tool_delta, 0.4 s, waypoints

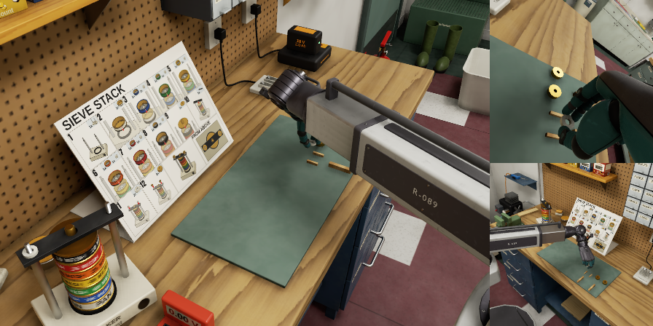R 169 718 948, 1 100 1, 75 -1 66, 15, tips 15 34 121, 23 64 122, 6 64 122, -8 29 66, -17 31 57. Base. Camera 794, 0 64 77, 100 0 0

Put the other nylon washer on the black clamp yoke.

R495409456501501470485t501507497i499497499m500497499r500500497l500500500 B500500500
